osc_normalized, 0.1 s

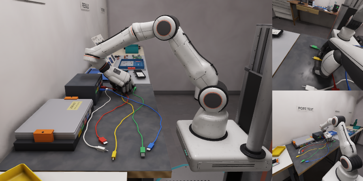R 466 -323 -3, -7 -37 -93, -98 21 -1, 8, tips 25 46 154, 25 88 156, 9 62 105, -14 57 94, -31 56 84. Base. Camera 411 783 417, -2 -94 -35, -100 2 0

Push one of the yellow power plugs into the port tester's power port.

[0.000, 0.000, 0.000, 0.000, 0.000, 0.000, 0.94, 0.001, 0.024, -0.012, 0.001, -0.023, -0.008, 0.000, -0.001, -0.006, 0.000, 0.000, 0.000, 0.004, 0.000, -0.007, 0.000, 0.000, 0.000]
